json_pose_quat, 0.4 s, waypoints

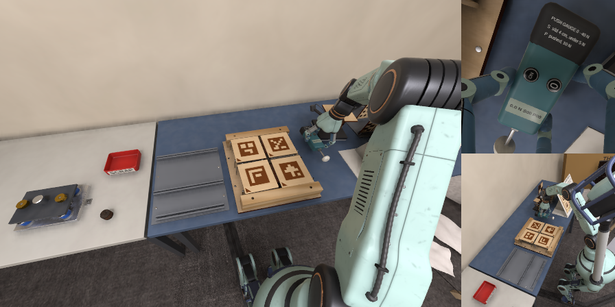R 483 -286 55, 10 13 -99, -7 -99 -13, 68, tips 0 -34 147, 37 25 148, -35 32 147. Base. Head -12 53. Camera 49 195 627, 59 -12 -79, -20 -98 0
{"arm": {"position": [0.483, -0.286, 0.055], "rotation": [0.065, -0.996, 0.037, -0.047], "gripper": 0.068, "thumb": [0.000, -0.034, 0.147], "index": [0.037, 0.025, 0.148], "middle": [-0.035, 0.032, 0.147]}, "base": [0.000, 0.000, 0.000], "head": [-0.201, 0.918]}

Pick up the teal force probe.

{"arm": {"position": [0.509, -0.203, 0.164], "rotation": [0.188, -0.962, -0.141, -0.138], "gripper": 0.053, "thumb": [0.000, -0.004, 0.135], "index": [0.025, 0.001, 0.142], "middle": [-0.029, 0.018, 0.146]}, "head": [-0.204, 0.917]}
